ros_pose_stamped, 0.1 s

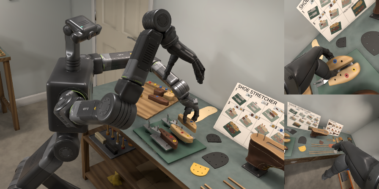R 423 -308 578, 0 0 -100, 100 0 0, 96, tips 15 -12 123, 21 106 124, 4 106 125, -13 107 122, -28 104 102. L 585 116 126, -11 -6 -99, -85 -51 12, 39, tips 15 -20 124, 24 -74 125, 7 -74 125, -10 -42 56, -22 -42 51. Base. Camera 212 -1266 1022, 7 88 -47, 100 -5 6
right_pose: {position: {x: 0.4232, y: -0.3083, z: 0.5780}, orientation: {x: -0.707, y: -0.707, z: 0.001, w: 0.001}}
right_gripper: {position: 0.0960}
right_thumb: {thumb_x: 0.0150, thumb_y: -0.0120, thumb_z: 0.1231}
right_index: {index_x: 0.0211, index_y: 0.1056, index_z: 0.1242}
right_middle: {middle_x: 0.0040, middle_y: 0.1063, middle_z: 0.1253}
right_ring: {ring_x: -0.0125, ring_y: 0.1067, ring_z: 0.1216}
right_little: {little_x: -0.0281, little_y: 0.1044, little_z: 0.1022}
left_pose: {position: {x: 0.5852, y: 0.1164, z: 0.1256}, orientation: {x: 0.867, y: -0.494, z: -0.033, w: 0.053}}
left_gripper: {position: 0.0393}
left_thumb: {thumb_x: 0.0152, thumb_y: -0.0196, thumb_z: 0.1242}
left_index: {index_x: 0.0243, index_y: -0.0735, index_z: 0.1252}
left_middle: {middle_x: 0.0065, middle_y: -0.0742, middle_z: 0.1252}
left_ring: {ring_x: -0.0097, ring_y: -0.0422, ring_z: 0.0564}
left_little: {little_x: -0.0217, little_y: -0.0415, little_z: 0.0513}
base: {forward: 0.0000, left: 0.0000, turn_left: 0.000}

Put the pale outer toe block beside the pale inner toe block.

right_pose: {position: {x: 0.4226, y: -0.3069, z: 0.5781}, orientation: {x: -0.707, y: -0.707, z: 0.001, w: 0.000}}
left_pose: {position: {x: 0.5843, y: 0.1168, z: 0.1125}, orientation: {x: 0.868, y: -0.492, z: -0.031, w: 0.051}}
left_gripper: {position: 0.0248}
left_thumb: {thumb_x: 0.0171, thumb_y: -0.0452, thumb_z: 0.1172}
left_index: {index_x: 0.0227, index_y: -0.0597, index_z: 0.1222}
left_middle: {middle_x: 0.0059, middle_y: -0.0604, middle_z: 0.1211}
left_ring: {ring_x: -0.0098, ring_y: -0.0423, ring_z: 0.0561}
left_little: {little_x: -0.0214, little_y: -0.0415, little_z: 0.0513}
